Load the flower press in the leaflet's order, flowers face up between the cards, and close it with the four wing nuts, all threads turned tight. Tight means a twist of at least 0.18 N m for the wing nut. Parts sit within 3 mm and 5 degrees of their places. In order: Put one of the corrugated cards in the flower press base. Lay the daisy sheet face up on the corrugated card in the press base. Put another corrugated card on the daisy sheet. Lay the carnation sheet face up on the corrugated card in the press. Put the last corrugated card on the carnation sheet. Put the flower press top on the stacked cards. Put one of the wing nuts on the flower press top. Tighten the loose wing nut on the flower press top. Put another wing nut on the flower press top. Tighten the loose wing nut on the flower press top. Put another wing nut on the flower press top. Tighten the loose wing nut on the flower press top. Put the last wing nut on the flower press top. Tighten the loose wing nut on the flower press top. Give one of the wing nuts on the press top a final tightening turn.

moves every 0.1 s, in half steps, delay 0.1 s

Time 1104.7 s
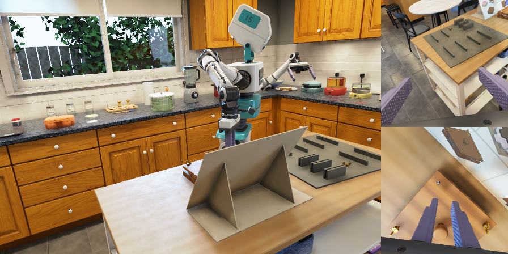C515 R535606500499600500455500411026e520508566 L695554708496550414400503506128e648571792

R496500500 L501500497
hold
R500500500
hold
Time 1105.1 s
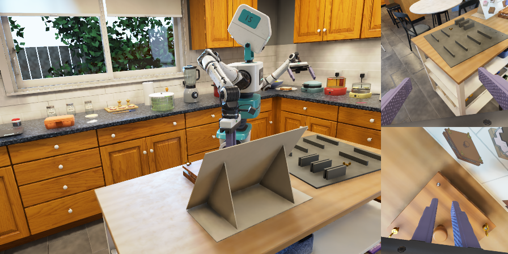C515 R534606500500600500455500411026e519508567 L695554707496550414400503506128e649571792

hold
R503500501500498500500
R518496503500488500500
R538492505500472500500
R572486510500448500500
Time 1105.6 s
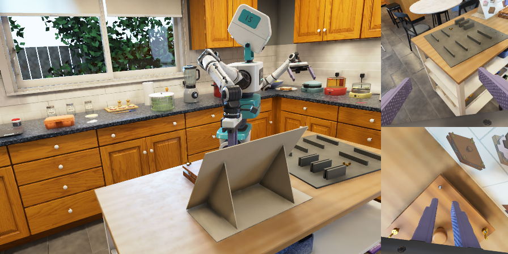C515 R537605500500600500461500408026e519507567 L695554707496550414400503506128e649571792

R603484514500426500500
R618486516500414500500
R623492516500410500500
R625496516502410499500
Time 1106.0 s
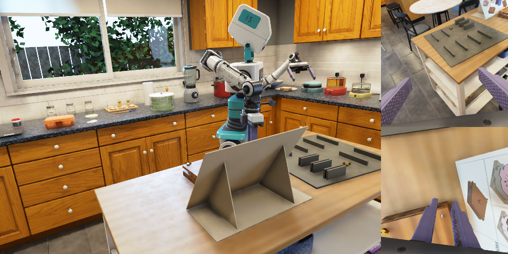C515 R560602503500600499517499402026e522508564 L695554707496550414400503506128e649571792

R627500515502408499500
R627504515500408500500
R625506516500410500500
R615508516500416500500
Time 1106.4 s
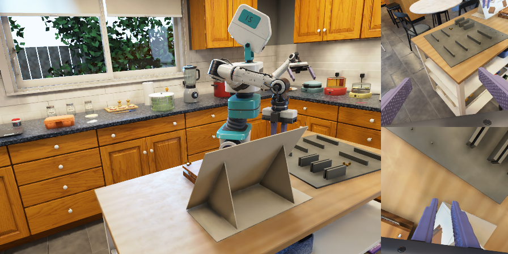C515 R591602507499600500582500443026e533523552 L695554707496550414400503506128e649571792

R607510514499422498500
R604512513501424497500
R603514511500424500500
R609516513500422500500e613600493
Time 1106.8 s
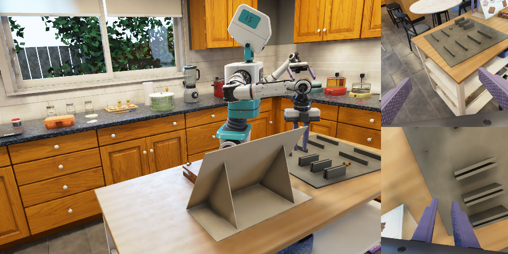C515 R614605510500600501600500499026e550552545 L695554707496550414400503506128e649571792

R620516515499416498500
R625520516497412499500
R625526516497410499500
R622530514497410499500
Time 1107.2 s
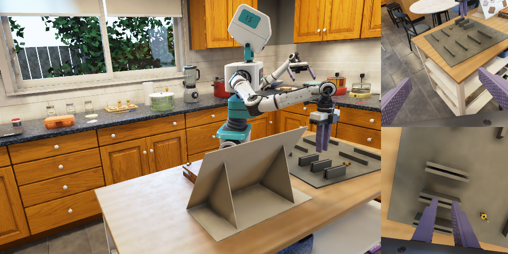C515 R637609513500600501584500554026e570561546 L695554707496550414400503506128e649571792

R616534513497414499500
R603534511497426499500
R574528506498446497500
R545518500498468497500
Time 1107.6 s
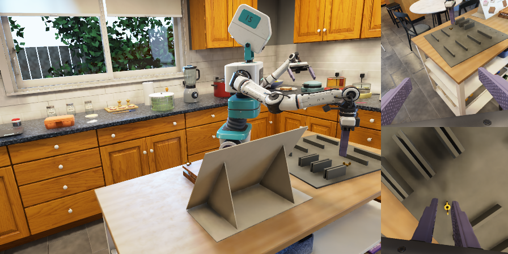C515 R662616516499600501536499593026e599560553 L695554707496550414400503506128e649571792

R520508497496486498500
hold
R501500497499500498500
hold
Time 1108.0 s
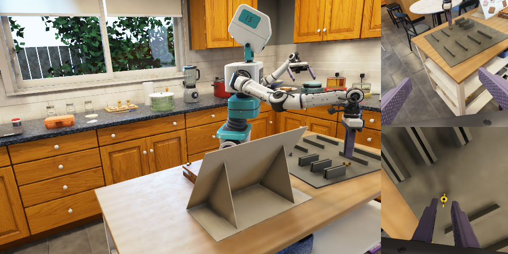C515 R664617516500600500529500596026e601559554 L695554707496550414400503506128e649571792

hold
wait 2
R500502500
hold
hold
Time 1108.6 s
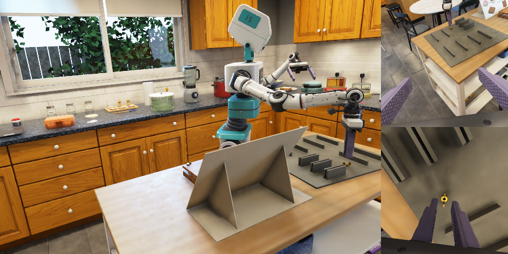C515 R665617516500600500529500596026e601559554 L695554707496550414400503506128e649571792

R502506499500500500493
R501512497500498500500
R499522498501496502500
R500530500501494502500
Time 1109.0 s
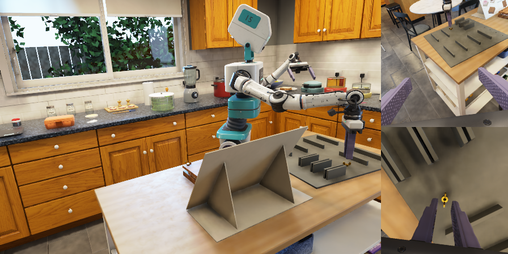C515 R665619515500600500529500596026e601560555 L695554707496550414400503506128e649571792

R500532500500494500500
R499528498
R499518498500498500500
R500508500
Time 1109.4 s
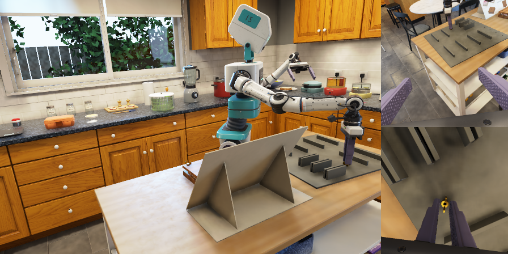C515 R664626515500600501525500597019e602562556 L695554707496550414400503506128e649571792

R501502502
R501500502500500500481
R500500500
hold
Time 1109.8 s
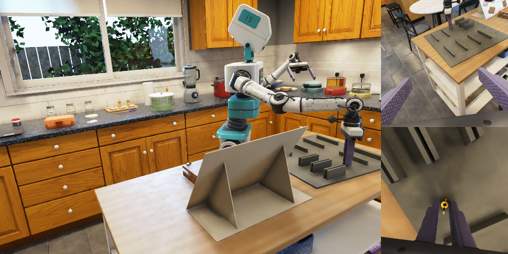C515 R665626515499600501525500597010e602562556 L695554707496550414400503506128e649571792

hold
hold
hold
R500486500
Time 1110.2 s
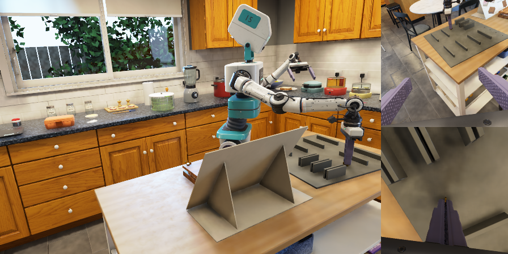C515 R665626515499600501525500597002e602562556 L695554707496550414400503506128e649571792

R498468501
R492444503500496500500
R478430506500492500500
R449430513500480500500
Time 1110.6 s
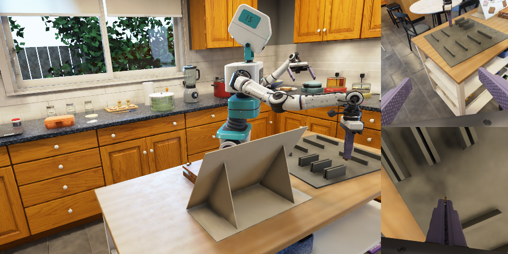C515 R663617516500600500523500597002e601560555 L695554707496550414400503506128e649571792

R418442523502466499500e402500460
R395456528503458501500e381494460
R383466528504452502500
R378472524504450502500
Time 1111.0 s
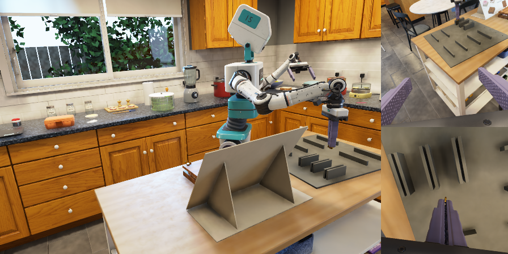C515 R642605521500600499492501600002e573558545 L695554707496550414400503507128e649571792

R375476519504448502500
R373480511503446501500
R374482505503446501500
R374482498503446501500
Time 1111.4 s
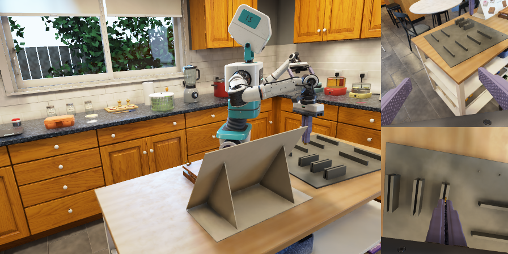C515 R614600524500600499454501589002e543542546 L695554707496550414400503507128e649571792

R374486491503446501500e394370554
R375488484503446501500e416396562
R375492476500446500500e429426563
R377496468500446500500
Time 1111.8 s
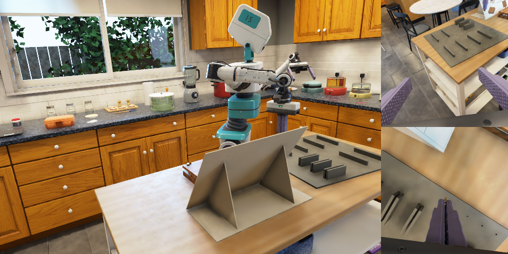C515 R590598522500600500425500566002e527522556 L695554707496550414400503506128e649571792

R379500464501446502500
R381504456499446503500
R385508451498448501500
R390514448498450501500
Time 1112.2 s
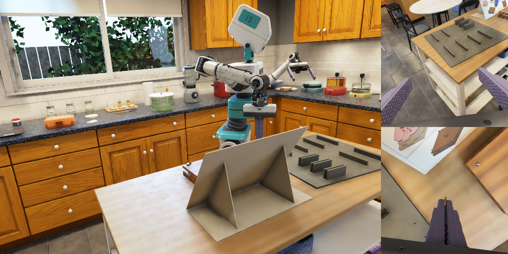C515 R560598512500600500404500527002e513515569 L695554707496550414400503506128e649571792

R400518449498454501500
R426516461499466503500
R455510474499478503500
R480504487
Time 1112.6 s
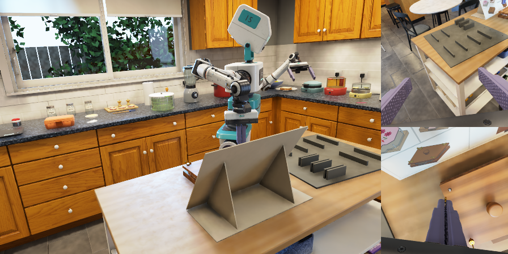C515 R544602504500600500400500501002e511518569 L695554707496550414400503506128e649571792

hold
hold
hold
hold
R501512497500498500500
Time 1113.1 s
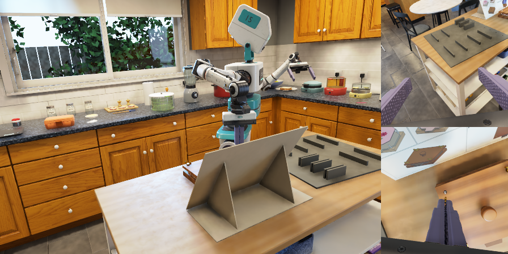C515 R543602503499600500400499500002e511518569 L695554707496550414400503506128e649571792

R500524493500494500500
R501536490500494500500
R501544490500494500500
R500540493
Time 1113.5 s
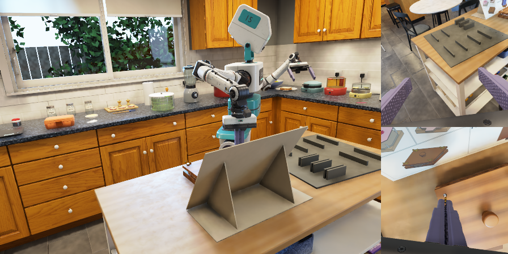C515 R543606502500600500400500497002e512520568 L695554707496550414400503506128e649571792

R498530497
R500518500
R500512500
R500508500
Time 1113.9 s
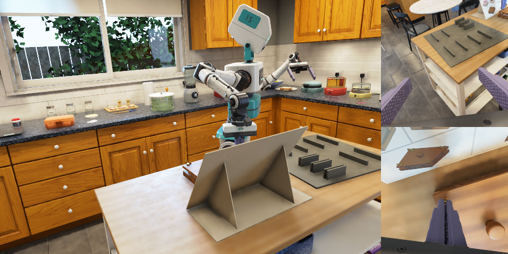C515 R543614501499600500400499495002e513522566 L695554707496550414400503506128e649571792

R500504500501508497500
R502502499501548497500
R502502499500594500500
R502502499500614500500
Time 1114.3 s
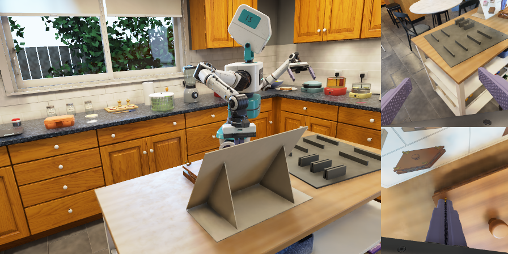C515 R543614501500600500402500521002e514521565 L695554707496550414400503506128e649571792

R502502499502616499500
R502502499502616499500
R502502499500616500500
R502502499500618500500
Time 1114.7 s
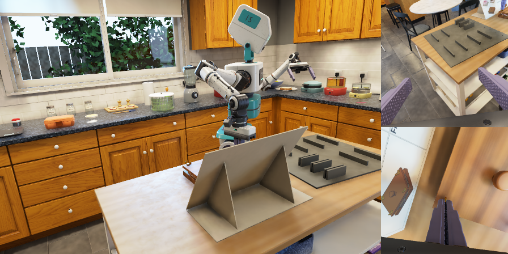C515 R543614501500600500445500583002e515519565 L695554707496550414400503506128e649571792

R502502499502618499500
R502502499500616500500e516480495
R502502499500616500500
R502502499499616498500
